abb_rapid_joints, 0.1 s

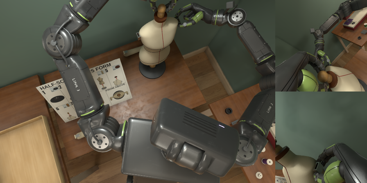R joints 81 36 -75 76 141 -48 14, 548 -6 411, -46 81 -35, 87 50 1, 19, tips 15 28 124, 24 63 125, 7 63 125, -10 43 56, -22 42 51. L joints 122 30 -89 71 128 -81 -25, 499 77 543, 0 1 -100, -28 96 1, 29, tips 14 -25 124, 24 -69 126, 7 -68 125, -9 -41 57, -22 -42 51. Torso joints 466. Base. Camera 37 95 1109, 25 5 -97, 13 -99 -1
T_ROB_R: MoveAbsJ [81.5,35.7,-75.0,76.3,140.7,-47.7,13.9], vmax, fine, tool0;
T_ROB_R: g_MoveTo 19.3;
T_ROB_R: Set_thumb [15.4,28.5,124.2];
T_ROB_R: Set_index [23.6,62.9,125.1];
T_ROB_R: Set_middle [6.8,62.7,125.4];
T_ROB_R: Set_ring [-9.7,43.0,55.9];
T_ROB_R: Set_little [-22.0,41.8,51.2];
T_ROB_L: MoveAbsJ [121.6,29.7,-88.8,71.0,127.9,-81.1,-25.2], vmax, fine, tool0;
T_ROB_L: g_MoveTo 28.7;
T_ROB_L: Set_thumb [14.4,-24.6,124.3];
T_ROB_L: Set_index [23.6,-68.6,125.7];
T_ROB_L: Set_middle [6.7,-68.1,125.2];
T_ROB_L: Set_ring [-9.5,-40.5,57.0];
T_ROB_L: Set_little [-21.8,-41.8,51.5];
Set_torso [465.9];
Set_base [0.0,0.0,0.0];

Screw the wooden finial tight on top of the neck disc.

T_ROB_R: MoveAbsJ [81.4,35.6,-74.9,76.0,140.8,-48.0,13.8], vmax, fine, tool0;
T_ROB_R: g_MoveTo 4.7;
T_ROB_R: Set_thumb [16.3,42.4,120.6];
T_ROB_R: Set_index [22.6,58.0,123.6];
T_ROB_R: Set_middle [6.2,54.9,122.4];
T_ROB_R: Set_ring [-9.8,43.2,55.7];
T_ROB_R: Set_little [-21.3,40.9,52.0];
T_ROB_L: MoveAbsJ [129.9,32.6,-97.2,83.5,116.4,-71.4,8.5], vmax, fine, tool0;
T_ROB_L: g_MoveTo 33.3;
T_ROB_L: Set_thumb [15.2,-22.2,124.3];
T_ROB_L: Set_index [23.8,-71.6,125.7];
T_ROB_L: Set_middle [6.6,-70.4,124.9];
T_ROB_L: Set_ring [-9.7,-40.9,57.5];
T_ROB_L: Set_little [-21.4,-41.4,51.7];
